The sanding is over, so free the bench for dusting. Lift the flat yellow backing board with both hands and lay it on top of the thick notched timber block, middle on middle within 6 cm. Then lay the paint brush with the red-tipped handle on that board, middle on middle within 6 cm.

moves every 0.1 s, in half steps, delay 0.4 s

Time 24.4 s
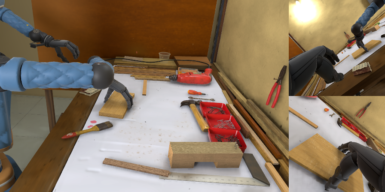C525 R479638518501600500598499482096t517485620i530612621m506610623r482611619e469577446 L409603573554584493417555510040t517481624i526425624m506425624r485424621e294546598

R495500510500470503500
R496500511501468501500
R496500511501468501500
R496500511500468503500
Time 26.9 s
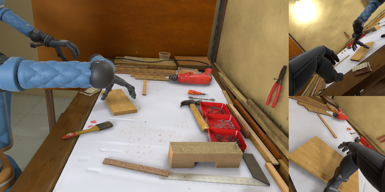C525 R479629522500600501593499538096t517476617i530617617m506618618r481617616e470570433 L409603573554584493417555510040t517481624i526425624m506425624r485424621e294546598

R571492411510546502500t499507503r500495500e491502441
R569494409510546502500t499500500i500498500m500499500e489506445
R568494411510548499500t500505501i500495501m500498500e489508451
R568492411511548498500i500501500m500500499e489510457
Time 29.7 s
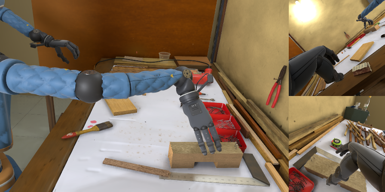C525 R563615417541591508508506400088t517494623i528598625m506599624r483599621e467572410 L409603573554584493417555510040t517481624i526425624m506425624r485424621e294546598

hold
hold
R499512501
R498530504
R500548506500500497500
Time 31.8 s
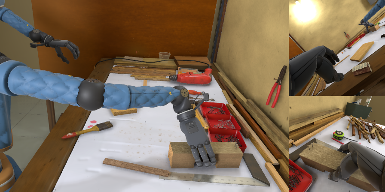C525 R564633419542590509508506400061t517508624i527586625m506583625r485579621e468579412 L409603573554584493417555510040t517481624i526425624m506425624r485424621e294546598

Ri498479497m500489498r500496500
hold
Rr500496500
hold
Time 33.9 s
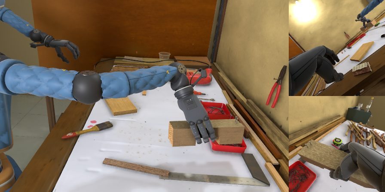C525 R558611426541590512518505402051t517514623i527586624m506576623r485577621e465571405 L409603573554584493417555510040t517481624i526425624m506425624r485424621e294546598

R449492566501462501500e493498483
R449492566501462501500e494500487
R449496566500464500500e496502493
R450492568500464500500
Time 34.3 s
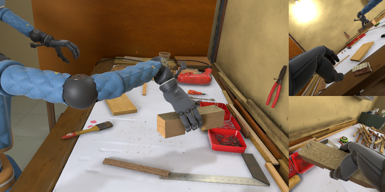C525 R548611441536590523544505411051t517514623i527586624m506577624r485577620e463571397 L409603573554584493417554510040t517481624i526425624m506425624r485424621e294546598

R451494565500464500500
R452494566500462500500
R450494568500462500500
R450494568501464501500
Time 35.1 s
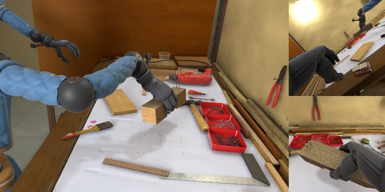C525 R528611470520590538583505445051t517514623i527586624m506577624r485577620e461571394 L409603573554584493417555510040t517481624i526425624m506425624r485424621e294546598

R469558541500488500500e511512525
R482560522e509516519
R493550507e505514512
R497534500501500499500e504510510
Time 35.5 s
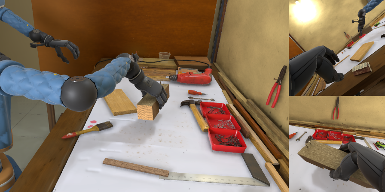C525 R519616484510591541594505467051t517514623i527586624m506577624r485577620e462572397 L409603573554584493417555510040t517481624i526425624m506425624r485424621e294546598

R499520499
R499510499
R497504500t502515498i499488500m500499500r500498500
R497500500t500501500i500499500m500499500r500500501
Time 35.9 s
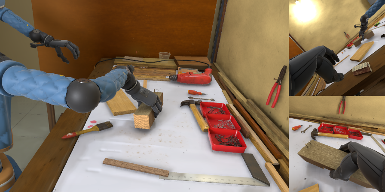C525 R516629488508591542595505470051t517514623i527586624m506577624r485577620e464575400 L409603573554584493417555510040t517481624i526425624m506425624r485424621e294546598

Rt500499500i500501500m500501500r500501500
R496498498t500499500i500501500m500502500r500502500
Rt500499500i500502500m500503500r500502500
Rt500498500i500502500m500503500r500503500
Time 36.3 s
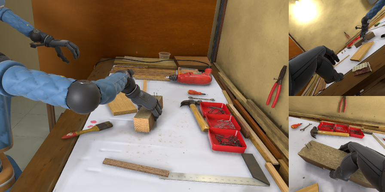C525 R516633488508590542595505470053t517513623i527587625m506577624r485577621e464576401 L409603573554584493417555510040t517481624i526425624m506425624r485424621e294546598

Rt500490500i501507500m500511500r499510500
Rt500488500i501508500m500517500r498517500
Rt500491500i501509500m500517500r499516500
Ri500503500m500510500r499508500
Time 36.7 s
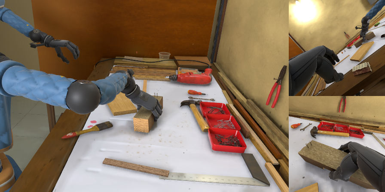C525 R516633488508590542595505470057t517511623i527590625m506579624r485579621e464576401 L409603573554584493417555510040t517481624i526425624m506425624r485424621e294546598

Ri500498500m500499500r500499500
Rt500501500i500495500
Ri500495500m500495500
Rr500499500
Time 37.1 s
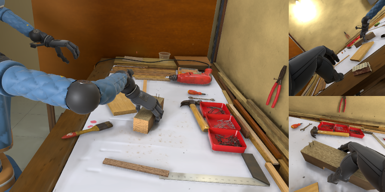C525 R515633488508590542595505470083t517499623i528600625m506599624r483597621e464576401 L409603573554584493417555510040t517481624i526425624m506425624r485424621e294546598

Rt500498500i500501500m500501500r500501500 L500498500
R497478500t500495500i500504500m500505500r500504500 L511500498500504500500
R497454500t500503500i500497500m500497500r500497500 L527504497500510500500
R487426503t500508501i500496500m500497500 L547512499500518500500
R474410510499502501500t500503500i500499500m500498500r500499500 L564518500499524499500
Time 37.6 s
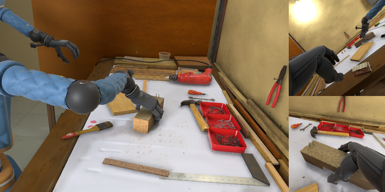C525 R515633488509590542595505470077t517500623i528594625m506594624r483594621e464576401 L409603573554584493417555510040t517481624i526425624m506425624r485424621e295546598

R468424515494514508500t500504500i500498500m500498500r500496500 L572520500500526497500
R469454516488530513500t501513500i499492500m500495500r500498500e519472558 L572518500500526497500
R471476518486538518500t501520500i499488501m500493500r500497500e521472575 L574518499497526497500
R468484518487538519500t500496500i500501500m500499500r500500501 L574518499497524497500
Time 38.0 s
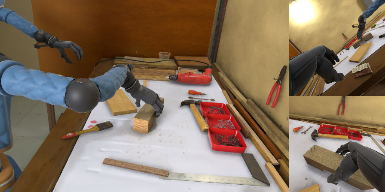C525 R514621489509590542595505470074t517503624i528593625m506594624r483593621e464573400 L418605573553584488418554519040t517481624i526425624m506425624r485424621e304553601

R465488518489538521500i500505500r500501500 L575520498500524497500
R464492516490538522500r500501500 L574518493500526497500
R465496518493538522500 L573520489500526497500
R465500518494538524500e503488561 L570522483500524497500
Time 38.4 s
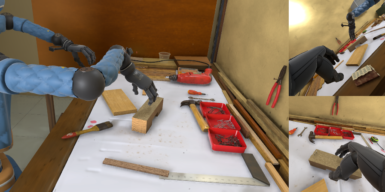C525 R508613492508594534587510453057t517514624i527586625m506589624r483591621e467568410 L432609572551583478423555532040t517481624i526425624m506425624r485424621e316565602

R465502515497538524500e499476554 L567524473499516499500
R465506515499536523500e497474548 L562526467499508499500
R462522517499530520500e496480541 L552526457501504499500
R461540519499522514500e498496537 L543528449
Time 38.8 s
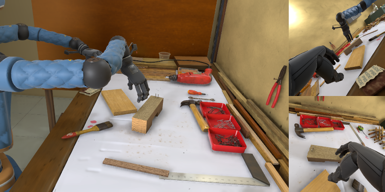C525 R501612496501596527568519429071t517503624i528591625m506590624r483592621e469566424 L449614571546583468432556547040t517481624i526425624m506425624r485424621e337576597

R471550512501512507500e501512526 L530522452
R484550503500504503500 L518514463
R494532500 L506506479
hold
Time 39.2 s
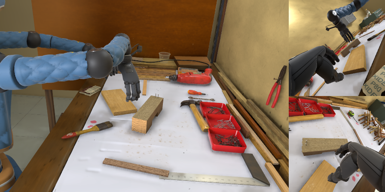C525 R492616500491596527540528413071t517503624i528591625m506590624r483592621e469561434 L464622562543582463437557553040t517481624i526425624m506425624r485424621e357584584

L496496498
hold
hold
hold
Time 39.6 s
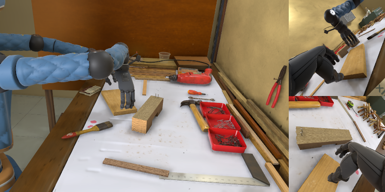C525 R489625501490596527536529411071t517503624i528591625m506590624r483592621e469563435 L468625555543582463437557553040t517481624i526425624m506425624r485424621e359586581

L494498500
R499498501 L493498501
hold
L494496500
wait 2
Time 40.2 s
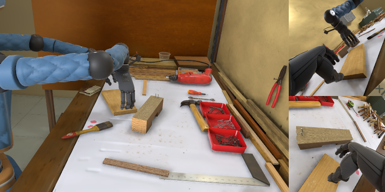C525 R490625501489596527536529411071t517503624i528591625m506590624r483592621e469564435 L468625555544582463437557553040t517481624i526425624m506425624r485424621e359586582

R496508501501500501500 L499508499499500499500
R494522502 L500522497499498499500
R497530503 L499530496
R496530504 L499528496
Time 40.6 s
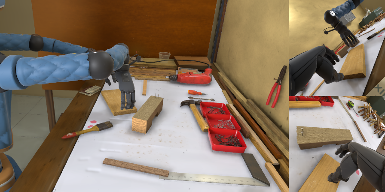C525 R490625501489596527536529411071t517503624i528591625m506590624r483592621e469564436 L467625555544582463437557553040t517481624i526425624m506425624r485424621e358586582

R494522505 L501522492
R494514508 L501514489
R494504511 L501506486
R491498514 L504498483
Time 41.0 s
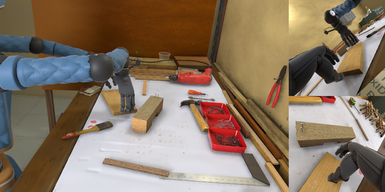C525 R489631502489596527536530412071t517503624i528591625m506590624r483592621e470566436 L468631555544582463437557552040t517481624i526425624m506425624r485424621e359589581

R489496518 L504496483
R490496516 L501496486
R491492514r500499500 L499494487
R492486509i500495500m500496501r500497500 L498490491t501497500
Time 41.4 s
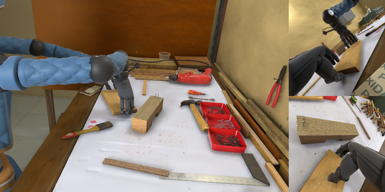C525 R488634505489596527536530412072t517503624i528591625m506591624r483592621e470568439 L469634552544582463437557552040t517481624i526425624m506425624r485424621e361591578

R494474508m500495501 L498478491t502495500
R494464505i499494500m500494501r500496500 L498466491t503492500
R493462504i499494500m500494500r500496500 L498460491t504489500
R494466505i499493501m500494500r500496500e497482508 L498466491t505488499
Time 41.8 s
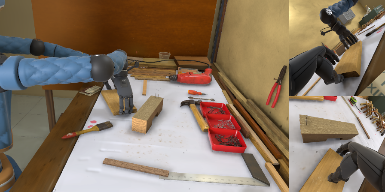C525 R488634506489596527536529411076t517503624i528595624m506595624r483594621e469568441 L470633551544582464436557552045t515487624i526425624m506425624r485424621e361591578

R494478505m500494500 L498478491t505486499
Ri499493501m500494500r500496500 Lt506485499
Rm500493500 Lt506485499
Lt506484499
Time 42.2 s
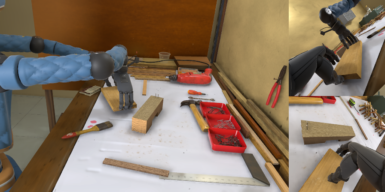C525 R488627506489596527536529411074t517502624i528593624m506593625r483592621e469565440 L470627551544582464436557552047t514489624i526425624m506425624r485424621e360587580

R495490507i499492501 L498490489t506483498
R495472507m500493499 L498472489t506482498
R495452507r500497501 L498450486t507482498
R504430499503496500500i499492500m500493499 L504428478497500500500
R517420493503492500500e492456497 L513418467497494500500t507483498
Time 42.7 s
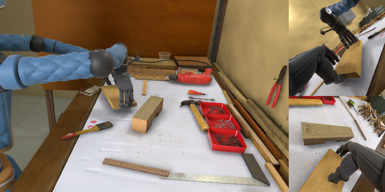C525 R488626506489596527536529411073t517502624i528592625m506593625r483591621e469564440 L470626552544582464436557552045t515486624i526425624m506425624r485424621e360586580

R539438487503482500500i499491500m500492500e492458494 L519436449499484499500t506483497
R556464482503470500500 L518464433497472497500
R565484480503466500500r500496500 L520484426496468498500t507482497
R564492481503464500500 L522490422496466498500
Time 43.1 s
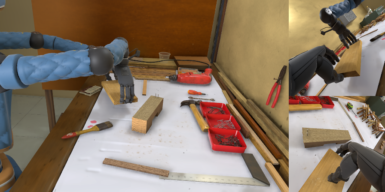C525 R490616505489596526537529412073t517502624i528592625m506592624r483591621e468558438 L471616551544582465436557552042t516483624i526425624m506425624r485424621e360577581

R562494483503464500500i499490501m500491499 L523492421497466500500
R559494485503464500500 L525492419497470500500
R558494487503464500500 L528492420
R556496488503464500500i499489501 L528494417497500497500t507482497e542514447
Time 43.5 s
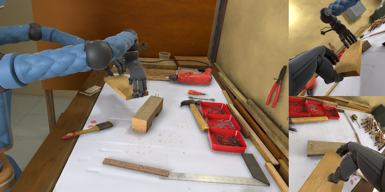C525 R503610499484596523555529421073t517502624i528592624m506592625r483591621e468556434 L476609540551582475427557537041t516482624i526425624m506425624r485424621e362566579

R553496491503464500500 L531494417497506497500e539528450
R550496490501464501500m500490499 L534494414499508499500e542532442
R549500489501462501500i499489500 L537496412499508499500t506481497
R545506490503464500500i499488500 L536502417497508497500
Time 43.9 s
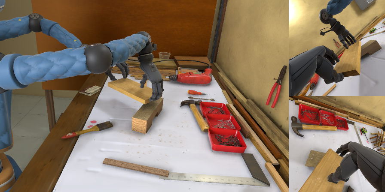C525 R518610493478596518573529438073t517502624i528592625m506592624r483591621e468558432 L481609525554582483421557525041t516483624i526425624m506425624r485424621e370557567

R530518492503476500500 L532514437t504479497
R514528495501488501500m500490500 L527524461t502479496
R501528501 L515524481t500478496
R490522506m500489500 L509520492t500477496
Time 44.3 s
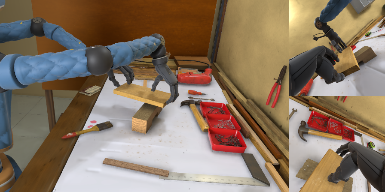C525 R532610488474596512587529459073t517502624i528592625m506592624r483592621e469560434 L488610508552583480423556530043t520484624i526425624m506425624r485424621e378561554

R485514508 L506510498t499477496
R485508508 L503502497t499476496
R494502505 L497498500
R503500503i499488500r500496500 L490496501
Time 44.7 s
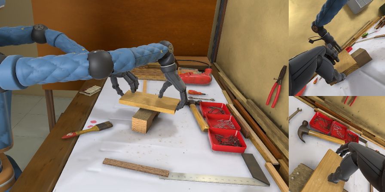C525 R538616486473596510590529466072t517502624i528591625m506592625r483592621e469564434 L492616501552583479423556530043t521484624i526425624m506425624r485424621e380568549

R507498502m500490499 L484494503e493518522
R507494499i499491500m500492499 L481492506t501485496
R503492497i499495501m500495499r500502500 L486492505t500491497
Ri500499501m500499500r500503500 Lt499498499
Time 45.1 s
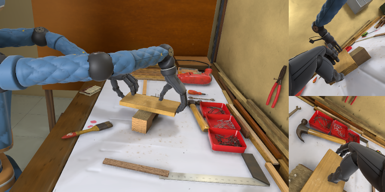C525 R539618485473596510590529466071t517502624i527589625m506590625r484590621e469565436 L491618501552583479423556530037t518478624i526425624m506425624r485424621e380569550

Ri500502500m500502500r500503500 Lt499506501
Ri500503500m500504500 Lt499512502
Ri501506500m500507501 Lt499515503
Ri501507500m500506501 Lt499512502
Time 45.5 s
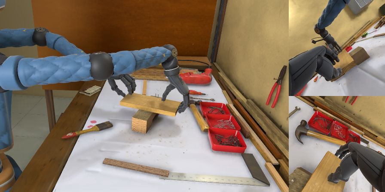C525 R541618485472596510590530467063t517503624i527582625m506582624r484589621e469565438 L488617502553582479424557530022t518463620i526425624m506425624r485424621e378570555

Rm500504500 L497496503
R494496500 Lt500504500
Rm500501500
L496496501
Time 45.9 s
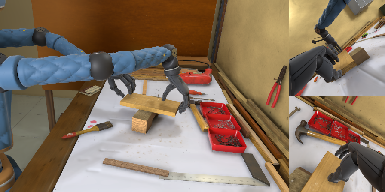C525 R541618485472595510590530467068t517503624i527587625m506588625r483591621e469565438 L488617502553582479424557530035t517476623i526425624m506425624r485424621e378571555

hold
hold
R493480498 L479492513500498500500t500506500i501494500m500494500r499494500
R488464495t500497500i500504500m500504500r500504500 L459488529500494500500t500512500i501488500m500488500r499489500e474500549
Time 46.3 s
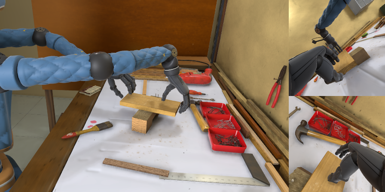C525 R541618485472595510590530467072t517502624i528590625m506591625r483591621e469565438 L488617502553582479424557530040t517482623i526425624m506425624r485424621e378571555

R470458487499500496500t500492500i501508500m500508500r499508500 L439480546500492500500t500516500i501484500m500484500r499485500e459506574
R450464477498500491500 L426478552501492501500t500518500i502483500m500483500r499484500e448510583
R441474469498500489500 L421478556501490501500t500516500i501486500m500483500r499484500e444504579
R437482468498500483500e491488417 L421478556500490503500t500515498i501489499m500485500r499487500e440490569
R431488465496500480500 L420474560500490503500e436482564
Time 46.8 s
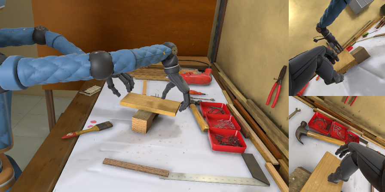C525 R540614484473596510590529467076t517501624i528593625m506593625r483593621e469562433 L483616507554582480423558527057t517490623i527416625m506416624r484416621e373571565

R424496463496500477500 L412474564501488501500i500495499r500495499e427474562
R420506464496500477500 L408474571500486503500t500502500
R423514464497500481500 L406472572500486503500r500498500
R433526466497500487500 L409474569500488503500
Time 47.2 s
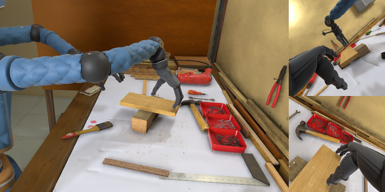C525 R529609479482598509592520466088t517494624i528599625m506599625r483598621e468560418 L469612518555582484421557522093t517508623i529399625m506397625r483398622e363571579

R457534479 L426478555500490503500e426476534
R479534492 L448484538500494503500e448478519
R495520497 L475492520e477490507
R497504500 Le496496501
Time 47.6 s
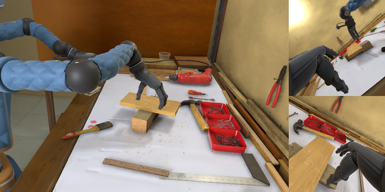C525 R512612470501600506594501466088t517494624i528599625m506599625r483599621e463564399 L447606535555583491418556514096t516513622i529394623m506393624r482393621e340565595

hold
hold
hold
hold
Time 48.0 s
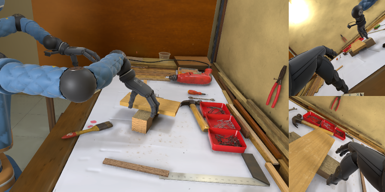C525 R508618468502600505594500466088t517494624i528599625m506599625r483599621e462566397 L438603543554584493417555510096t517513622i529394623m506393624r482393621e332562598

L497498500
hold
hold
hold
